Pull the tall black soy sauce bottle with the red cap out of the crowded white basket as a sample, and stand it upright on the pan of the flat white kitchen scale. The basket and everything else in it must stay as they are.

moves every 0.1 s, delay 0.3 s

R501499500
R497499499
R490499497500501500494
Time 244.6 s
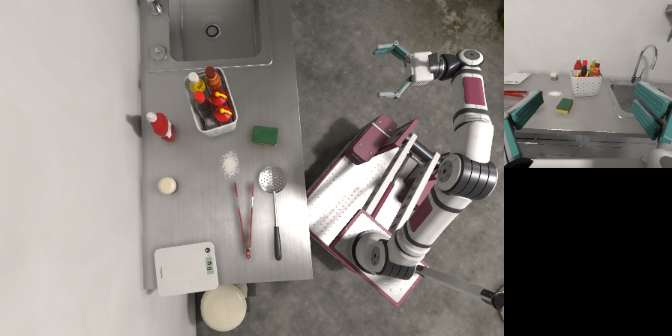C583 R591703346400508495494491599120e631676267

R478500494499504499500
R465502490498506498493
R455502487498508497500
R450502486498511496492
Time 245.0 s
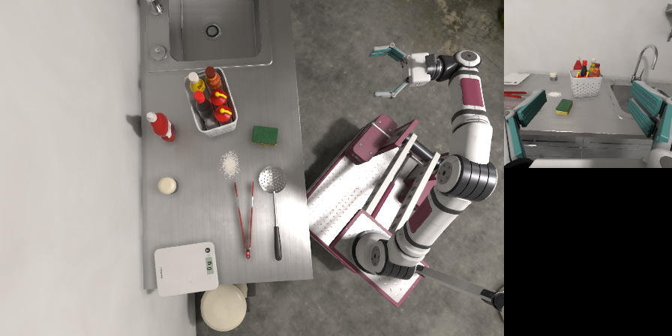C583 R588703345400508497496492600114e630675266

R448502486497513496500
R446502485496514496490
R447503486496515495500
R448503486496516495490
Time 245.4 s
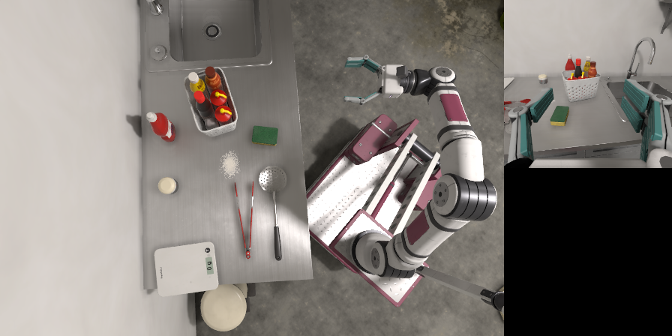C583 R565705339402513513512496599098e619664250

R447503485496516494500
R449502486496517494491
R449502486496517495500
R448502486496518495493
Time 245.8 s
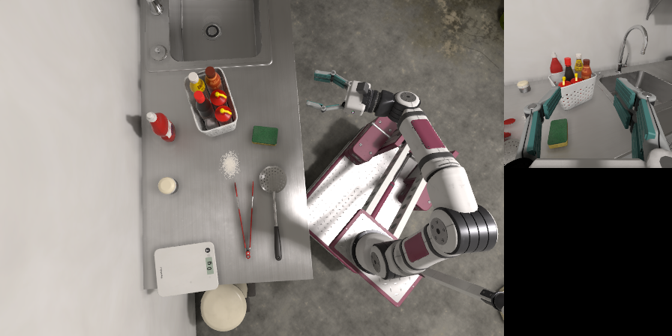C583 R542707332408521533534500594078e613658233

R453502488497516495500
R458500489497514496500
R464500491497512497494
R472500492498509497500
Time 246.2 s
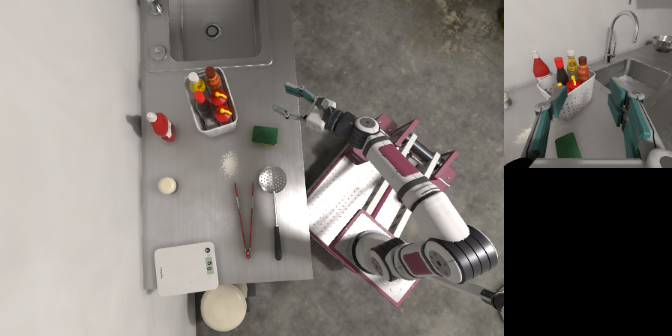C583 R520708326421530553556502583062e609656224

R482500495499506498500
R488499497499504499500
R489499498499503499500
R489499498499504499500
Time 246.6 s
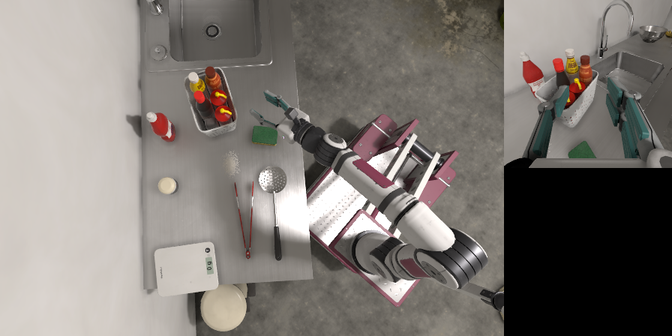C583 R508709322430535562567502574056e605656223

R489500497499504499500
R489499496500503499500
R490499498500503499500
R488499497499504500497
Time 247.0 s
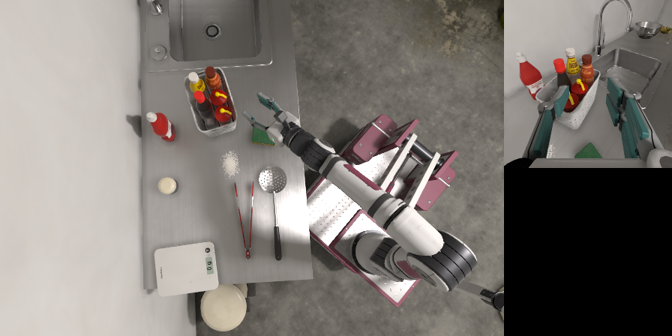C583 R502710320434538565571502570056e599657220

R483499496499505499500
R477500494499506498500
R474500494499507498500
R472500495499507498500
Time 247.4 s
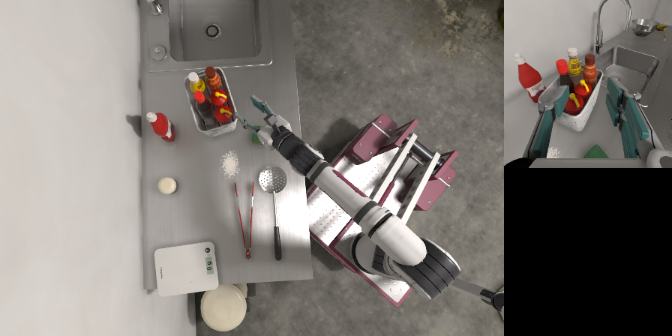C583 R496710319439540568575502566053e590659215

R464504497498508498500e458520492
R456508501498509498500e455525502
R460511508499508498500e462524512
R472511514499505499500e473519519
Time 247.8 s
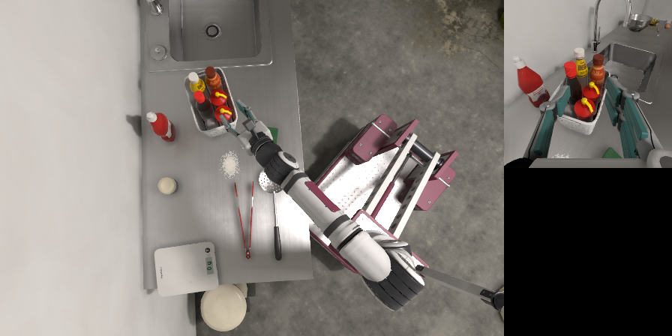C583 R482712316448543573582501558053e573665209

R485508514e485512517
R493505510e493507511
R498500505e498503505
Re500501502
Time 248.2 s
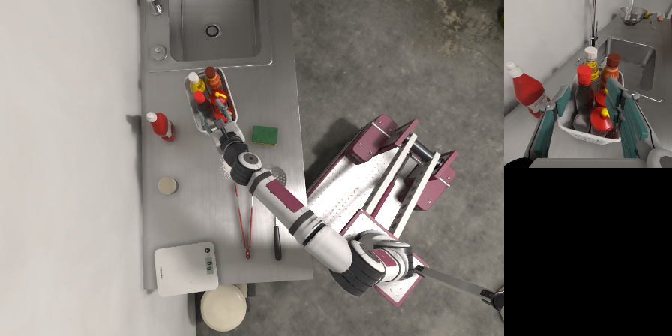C583 R469716320455546577586500551053e562673214

hold
hold
R502498500
hold
R502497500
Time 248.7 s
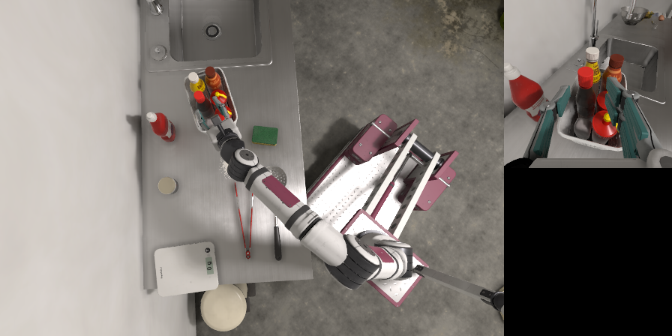C583 R467717322454546576586500551053e560675217

R503496500
hold
hold
hold
R498500502
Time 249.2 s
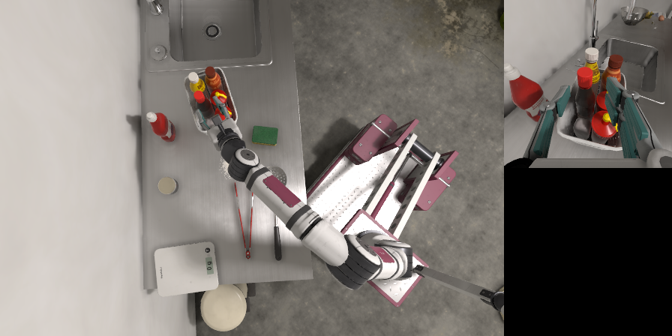C583 R468717322454546576586500551053e560674217

R494502506e495505509
R490506513e493509517
R487508518e491512524
R488510519e491513524
R490509518e493513523
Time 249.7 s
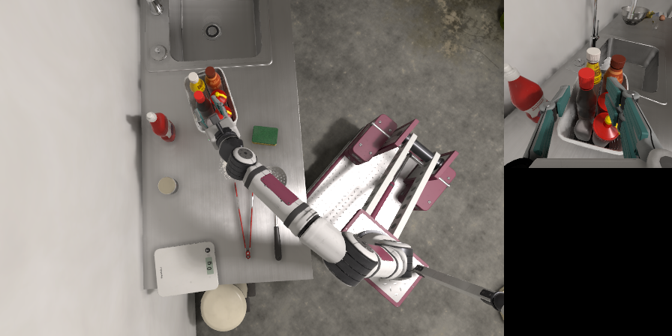C583 R465719324455546576586500551053e558676221

R493507515e495511520
R495505513e497509517
R496503510e497507512
R497501506e497506507
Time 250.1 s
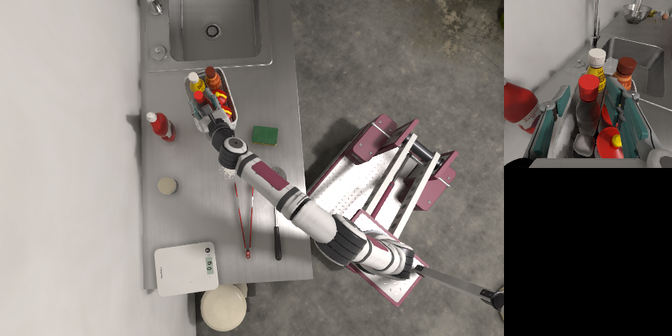C583 R460724332455546576586500551053e555682231

R500500503e498503503
Re499501501
hold
R501498500500500500460
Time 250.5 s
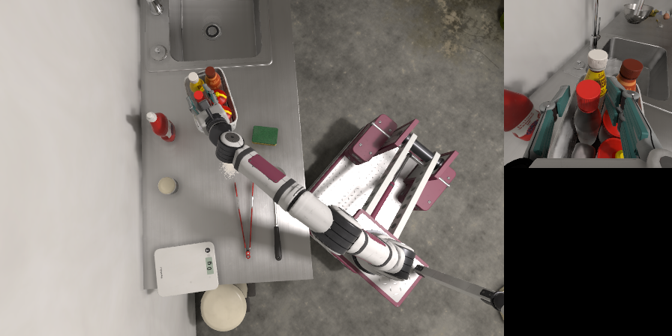C583 R458725335455546576586500551053e554684234

R501498500500500500460
R501498500500500500460
R501498499500500500471
hold
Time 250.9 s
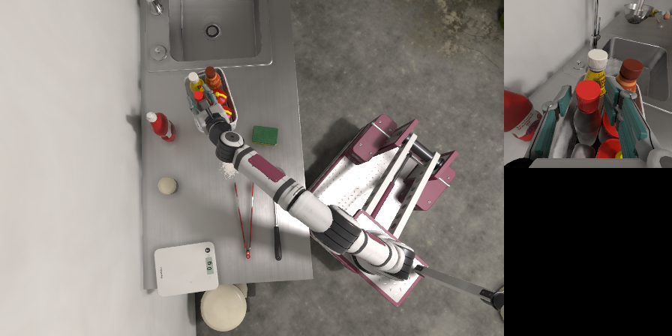C583 R458725335455546576586500551028e554685235

R501498500500500501500
R502498500
hold
hold
R501492500
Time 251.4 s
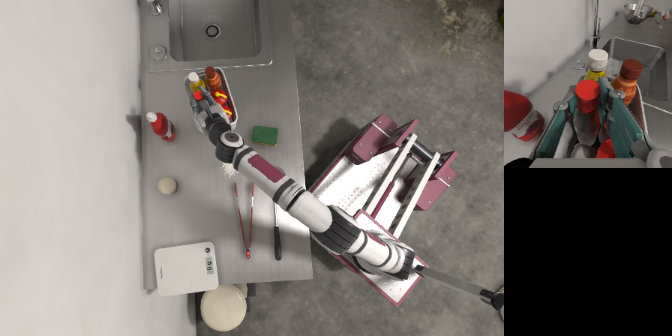C583 R458725335455546577586499551028e554685234

R501485500
R501475500
R502470500
R502465500e510495511
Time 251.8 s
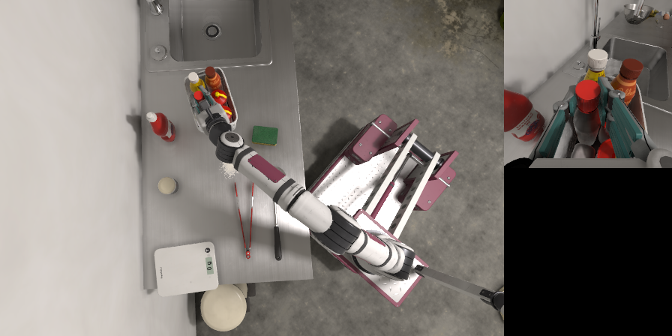C583 R458724335455546577586500551028e554684235

R501462500
R502457501501498501500
R501453500500496501500
R501449500500493501500e512500520
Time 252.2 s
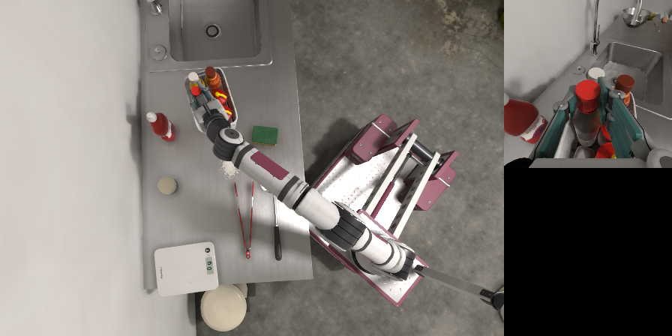C583 R458714335455546576586500551028e557683237

R500447498501490501500e512502523
R501450492501490501500e510501517
R499459481500490501500
R496472468500489501500
